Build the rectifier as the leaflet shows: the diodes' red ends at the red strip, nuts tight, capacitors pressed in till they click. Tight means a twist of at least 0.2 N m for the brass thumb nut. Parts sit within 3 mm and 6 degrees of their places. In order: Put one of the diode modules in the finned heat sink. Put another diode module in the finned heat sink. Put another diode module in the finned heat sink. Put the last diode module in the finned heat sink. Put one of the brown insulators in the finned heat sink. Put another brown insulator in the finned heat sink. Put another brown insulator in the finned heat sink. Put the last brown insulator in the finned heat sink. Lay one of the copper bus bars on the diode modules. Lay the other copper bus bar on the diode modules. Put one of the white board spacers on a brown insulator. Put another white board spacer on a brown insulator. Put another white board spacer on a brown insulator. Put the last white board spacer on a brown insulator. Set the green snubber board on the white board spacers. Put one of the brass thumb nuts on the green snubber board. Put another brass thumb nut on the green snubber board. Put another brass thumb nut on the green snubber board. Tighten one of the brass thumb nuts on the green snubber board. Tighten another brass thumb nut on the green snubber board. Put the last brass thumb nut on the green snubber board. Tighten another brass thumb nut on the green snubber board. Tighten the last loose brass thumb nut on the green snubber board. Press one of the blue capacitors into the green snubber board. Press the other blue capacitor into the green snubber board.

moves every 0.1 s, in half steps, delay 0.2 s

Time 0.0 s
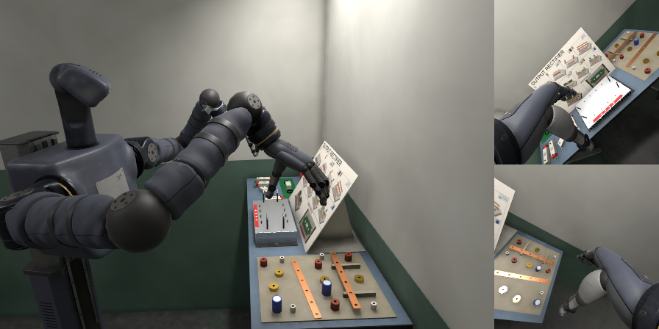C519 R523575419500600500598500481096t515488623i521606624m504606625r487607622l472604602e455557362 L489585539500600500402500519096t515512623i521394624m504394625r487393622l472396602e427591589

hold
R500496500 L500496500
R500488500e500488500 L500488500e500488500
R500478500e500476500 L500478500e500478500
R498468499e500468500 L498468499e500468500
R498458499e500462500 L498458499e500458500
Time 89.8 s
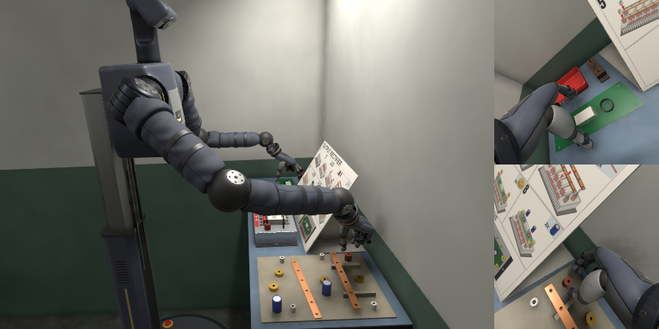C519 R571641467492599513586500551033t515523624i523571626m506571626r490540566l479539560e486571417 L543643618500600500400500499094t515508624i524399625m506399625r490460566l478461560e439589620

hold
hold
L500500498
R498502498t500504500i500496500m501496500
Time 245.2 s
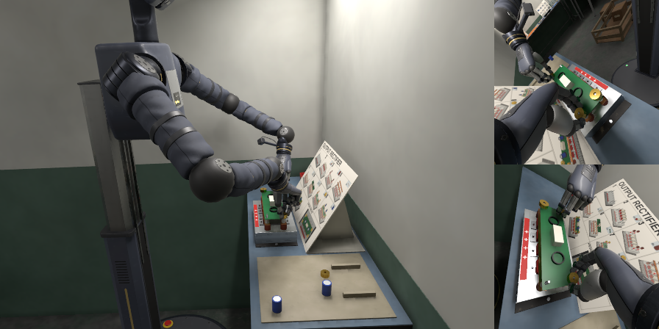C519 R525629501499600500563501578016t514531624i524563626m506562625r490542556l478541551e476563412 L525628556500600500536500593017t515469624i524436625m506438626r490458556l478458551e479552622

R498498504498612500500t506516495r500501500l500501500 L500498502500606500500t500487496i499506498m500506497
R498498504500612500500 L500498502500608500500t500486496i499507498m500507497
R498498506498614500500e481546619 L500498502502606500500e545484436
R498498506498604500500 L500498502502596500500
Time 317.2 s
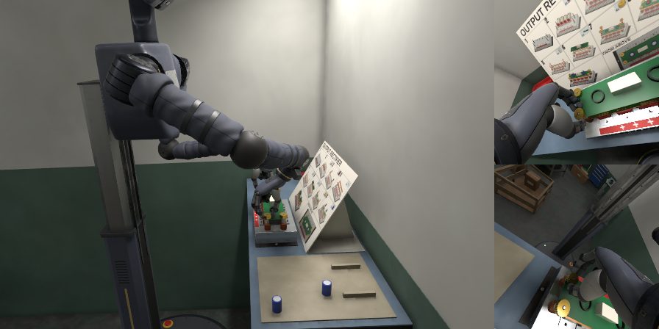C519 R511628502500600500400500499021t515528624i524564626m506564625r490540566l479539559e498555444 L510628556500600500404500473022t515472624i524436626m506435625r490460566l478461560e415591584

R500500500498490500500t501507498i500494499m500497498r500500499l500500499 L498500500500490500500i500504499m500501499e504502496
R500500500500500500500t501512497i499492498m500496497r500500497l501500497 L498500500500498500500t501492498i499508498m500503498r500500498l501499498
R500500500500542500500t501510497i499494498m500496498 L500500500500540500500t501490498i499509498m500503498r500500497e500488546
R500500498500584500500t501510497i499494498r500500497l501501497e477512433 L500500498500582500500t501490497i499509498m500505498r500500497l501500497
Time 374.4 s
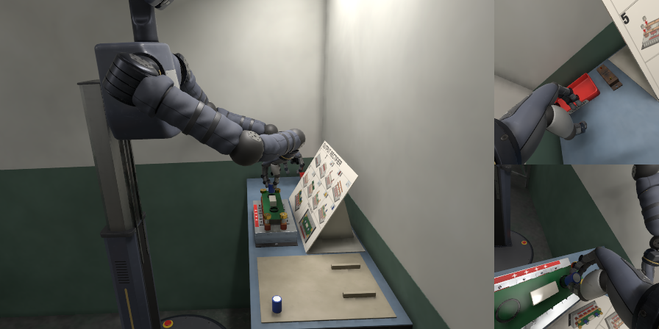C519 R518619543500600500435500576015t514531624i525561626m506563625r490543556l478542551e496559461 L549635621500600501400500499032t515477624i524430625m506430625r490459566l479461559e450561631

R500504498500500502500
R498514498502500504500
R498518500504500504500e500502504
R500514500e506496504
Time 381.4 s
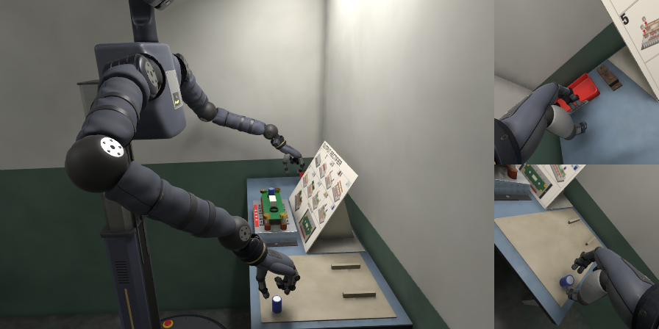C519 R512639418500600500594500535036t514521624i524572625m506572625r490540566l479539560e436539378 L549635621500600501400500499032t515477624i524430625m506430625r490459566l479461559e450561631

R500528498t500503500i500496500m500496500
R500516500t500503500i500496500m500496500
Rt500503500i500496500m500496500
Rt500504500i500496500m500496500
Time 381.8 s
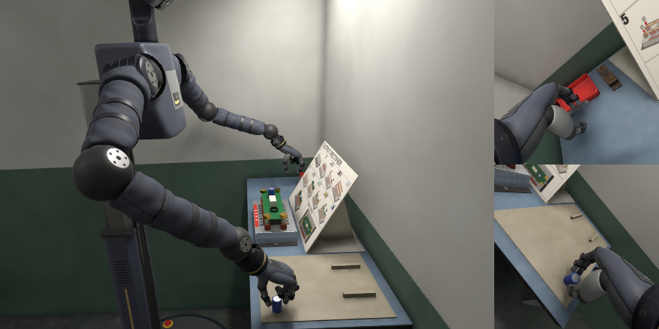C519 R512645418500600500594500535024t515527624i524566625m506566625r490540566l479539560e437545380 L549635621500600501400500499032t515477624i524430625m506430625r490459566l479461559e450561631

Rt500504500i500496500m500496500
Rt500499500i500495500m500501500
Rt500505498i499498499m500498499
R498498500t501516495i498494498m500493497r500500497l500501498
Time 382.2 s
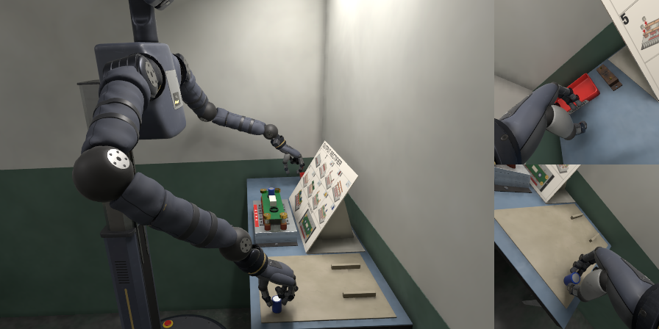C519 R512645418500600500594500535019t515529625i524563626m506563625r490540566l479539560e437545380 L549635621500600501400500499032t515477624i524430625m506430625r490459566l479461559e450561631

R500494500t502521494i498493497m500491497l501500497
R502486508500498500500t502518495i499492497m500492497r500500497l501500497
R501478524i499491497m500491497r500500497l501501497
R504470554500494500500t502518494i499490497r500500497l501500497
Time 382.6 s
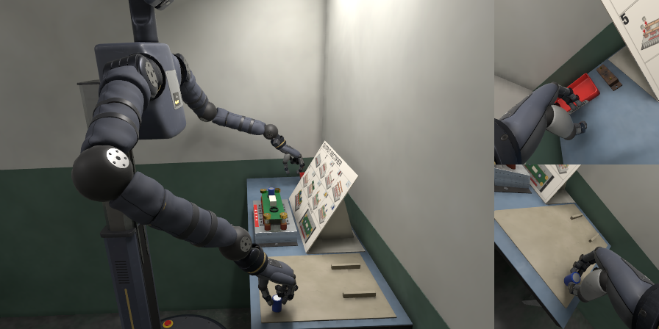C519 R512644418500600500594500535017t515531624i523563625m506563625r490540564l479539557e436544380 L549635621500600501400500499032t515477624i524430625m506430625r490459566l479461559e450561631

R504466586500490500500m499490496r500500497l500500498
R507462608500488500500t502519494i498490497r500501497l500500498
R507462622500488500500l500500498e527536521
R508462627500488500500r500501497l500501498
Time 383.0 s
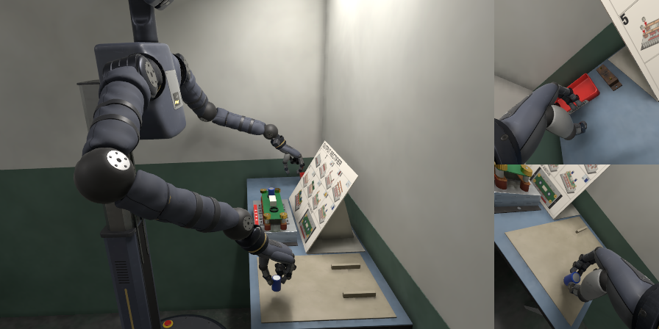C519 R513638433500600500592500540016t515531624i524562625m506563625r490540560l479539554e437545381 L549635621500600501400500499032t515477624i524430625m506430625r490459566l479461559e450561631

R508462627500486500500t503521492i498489496m500489495
R506462624500486500500t503523492i498488496r500501498l500501499
R506462624500486500500l500501499
R508460625502486500500t503524491m500488495r500501499
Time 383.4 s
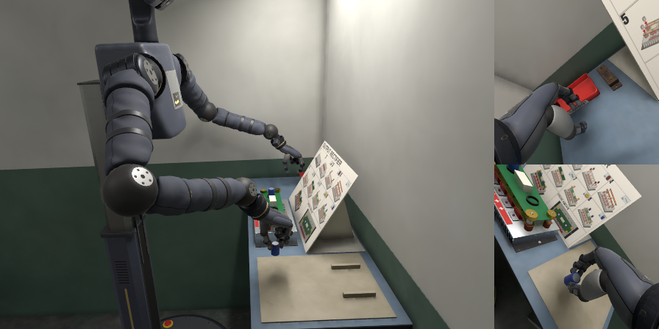C519 R515628464500600499587500550016t515531624i524562625m506562625r490541557l478541552e446558390 L549635621500600501400500499032t515477624i524430625m506430625r490459566l479461559e450561631

R508460625502486500500i498487496r500501499
R508462625500488500500r500502499e567544579
R508466625500488500500e568536587
R507476612500488500500
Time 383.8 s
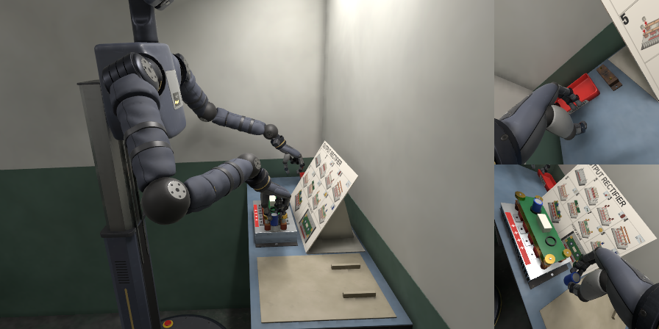C519 R516620492500600500581500559016t515531624i524562625m507563625r490543556l478541551e459570406 L549635621500600501400500499032t515477624i524430625m506430625r490459566l479461559e450561632

R506488594500490500500
R503504560500494500500
R501514530502496500500
R500514510
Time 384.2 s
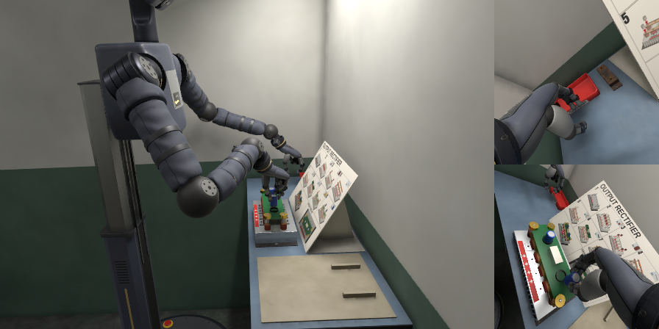C519 R518617512500600500577500564016t515531624i524562625m507563625r490543556l478541551e468574420 L549635621500600501400500499032t515477624i524430625m506430625r490459566l479461559e450561631

R500508502
hold
hold
hold
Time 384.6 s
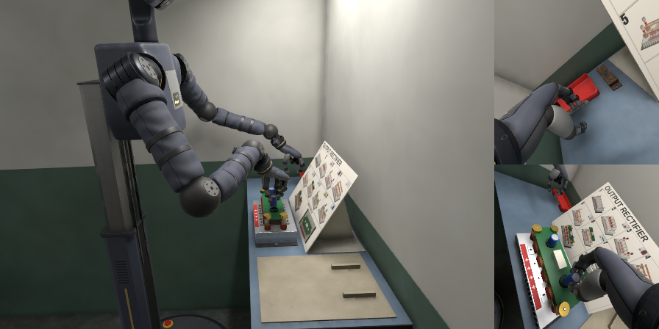C519 R518619514500600500576500565016t515531624i524562625m507563625r490543556l478541551e469576423 L549635621500600501400500499032t515477624i524430625m506430625r490459566l479461559e450561631

R500508500500500496500
R500514500500500494500
R498516500
R500514500502500498500
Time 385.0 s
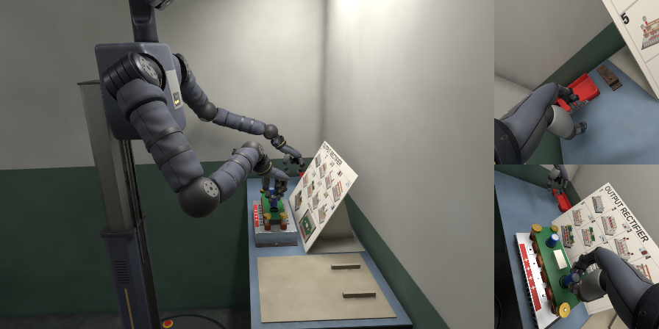C519 R518620514502600500576499565016t515531624i524562625m507563625r490543556l478541551e468576423 L549635621500600501400500499032t515477624i524430625m506430625r490459566l479461559e450561631

R500512500
R500510500
R500514500
R500520500
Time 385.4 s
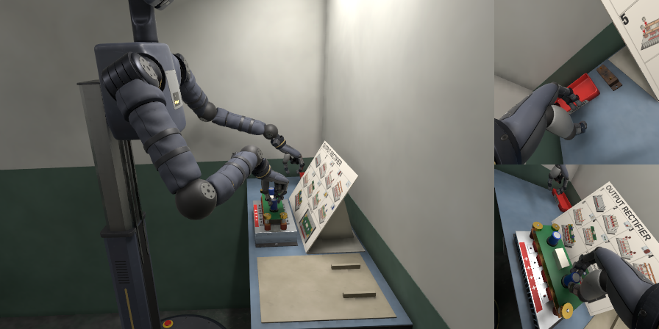C519 R518623514503600501576497565016t515531624i524562625m507562625r490543556l478541551e466577423 L549635621500600501400500499032t515477624i524430625m506430625r490459566l479461559e450561631

R500524498
R500526498
R502522500 L502502502
hold
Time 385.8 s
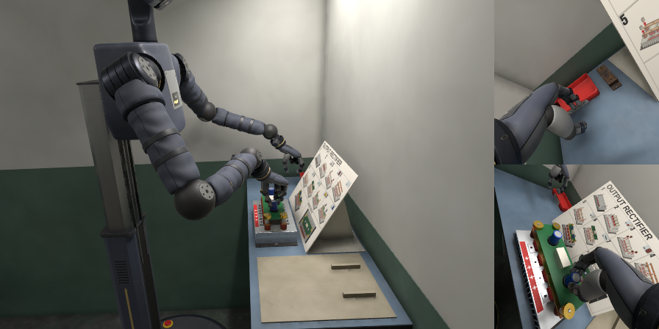C519 R518624514504600502576496565016t515531624i524561625m507562624r490543556l478541551e466578424 L549635621500600501400500499032t515477624i524430625m506430625r490459566l479461559e450561631

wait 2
R500512500
R500506500
R500500500
R500496500
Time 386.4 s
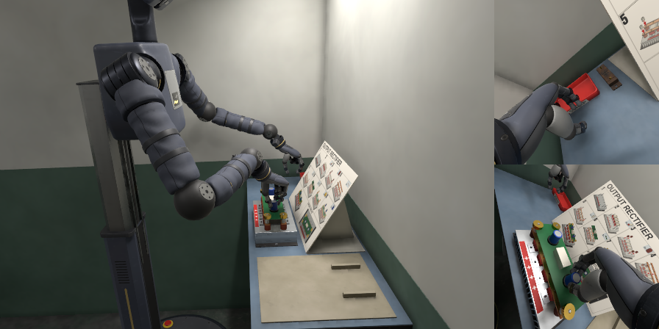C519 R518624514503600501576497565016t515530624i524561625m507562624r490543556l478541551e466578424 L549635621500600501400500499032t515477624i524430625m506430625r490459566l479461559e450561632

R500496500
L500498498
hold
hold
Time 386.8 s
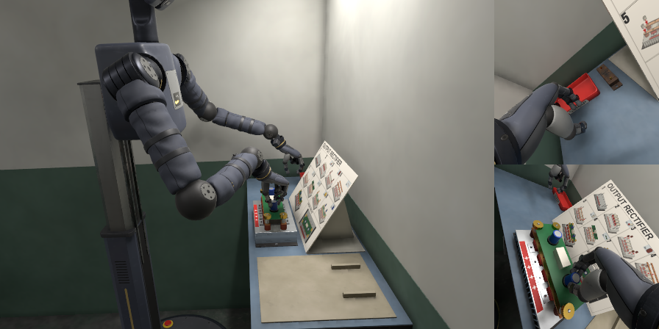C519 R518624514503600501576497565016t515530624i524561625m507562625r490543556l478541551e466578424 L549635621500600501400500499032t515477624i524430625m506430625r490459566l479461559e450561632

R500496502t502519494i498491497m499491497
R500494502t500507498i499497499m500497499
Rt500499500i500501500m500501500
Rt500498500i500502500m500502500
R500496500t500497500i500503500m500503500
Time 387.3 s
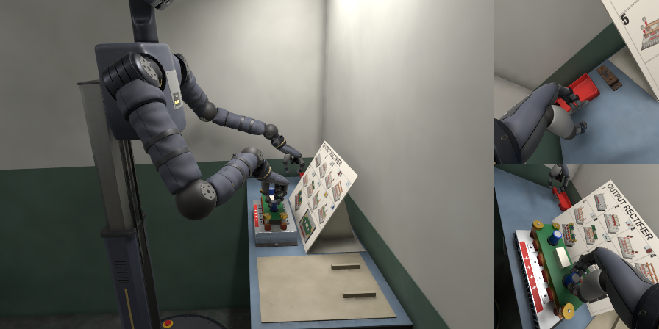C519 R518624514503600501576497565018t515529624i524562625m506562625r490543556l478541551e466578424 L549635621500600501400500499032t515477624i524430625m506430625r490459566l479461559e450561632

R500496500t500497500i500504500m500504500
R500484498t500495500i500507500m500506500r500498504l500500503
R496468496t500497500l500499503
R487446479500508502500m500503500r500498507l501498506
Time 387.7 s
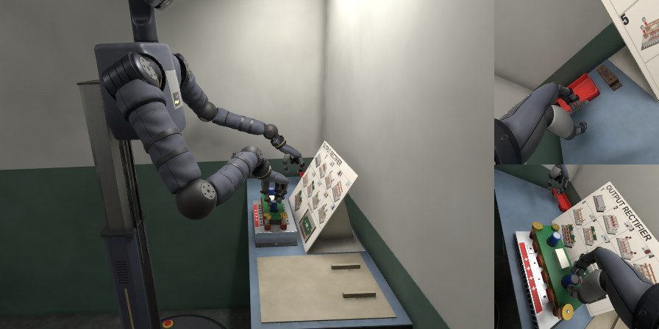C519 R518622515503600501576497565028t515525624i524567625m506567625r490543557l478541552e467577424 L549635621500600501400500499032t515477624i524430625m506430625r490459566l479461559e450561632

R474432457498516502500r500499504e496484466
R457440428498524502500r500500504l500500503
R444456407500532502500r500500502l500500502
R442474407500532504500r500500502
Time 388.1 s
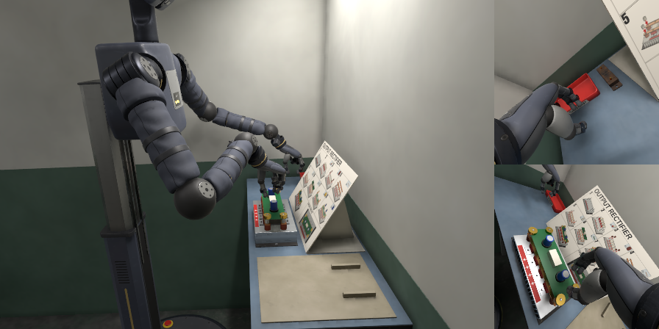C519 R514610508503600501581498559032t515523624i524571625m506570625r490541563l479539557e466575419 L549635621500600501400500499032t515477624i524430625m506430625r490459566l479461559e450561631

R450486420498528504500
R465496442498520504500r500499501l501500501
R479504467498514502500r500499501
R493504486l500500501
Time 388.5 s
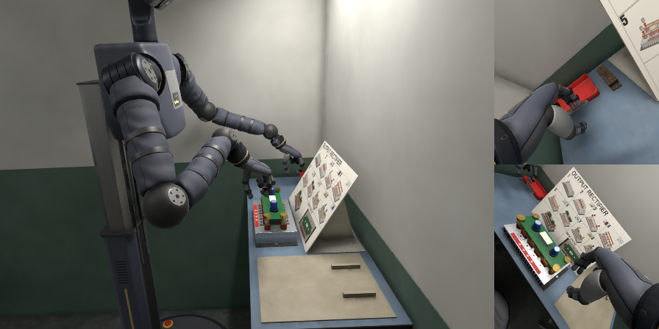C519 R502605488500600500592500538032t515523624i524571625m506570625r490541565l479539559e452571404 L549635621500600501400500499032t515477624i524430625m506430625r490459566l479461559e450561631

hold
R500502498
hold
hold
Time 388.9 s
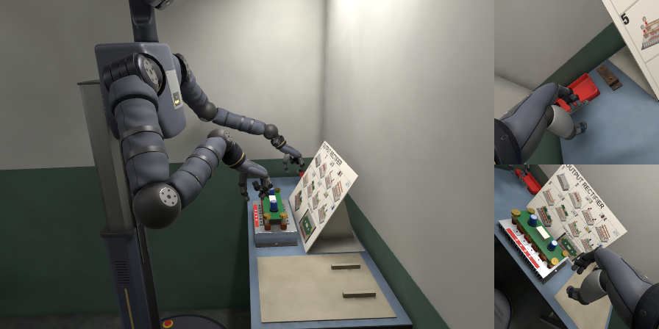C519 R501605486500600499594500535032t515523624i524571625m506570625r490540566l479539560e450571402 L549635621500600501400500499032t515477624i524430625m506430625r490459566l479461559e450561631

hold
hold
hold
hold
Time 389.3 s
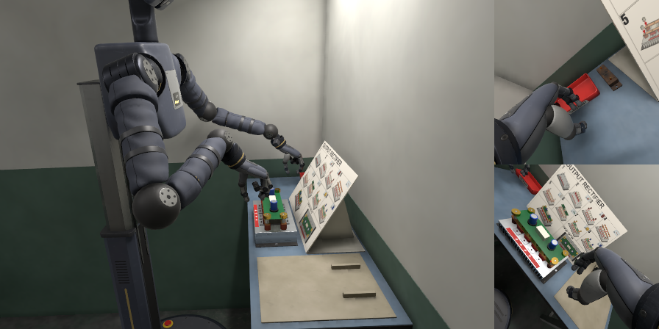C519 R501605486500600499594500535032t515523624i524571625m506570625r490540566l478539560e450571402 L549635621500600501400500499032t515477624i524430625m506430625r490459566l479461559e450561631

L500500500
hold
hold
hold
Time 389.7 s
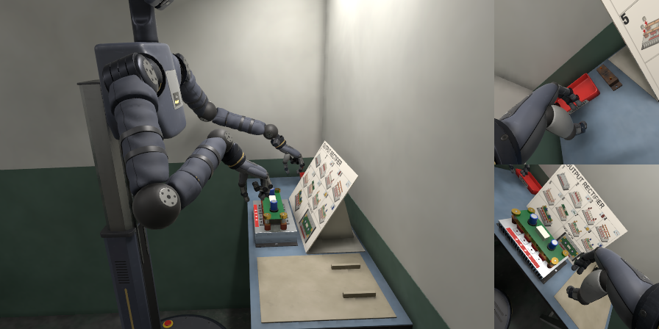C519 R501605486500600499594500535032t515523624i524571625m506570625r490540566l478539560e450571402 L549635621500600501400500499032t515477624i524430625m506430625r490459566l479461559e450561631

done
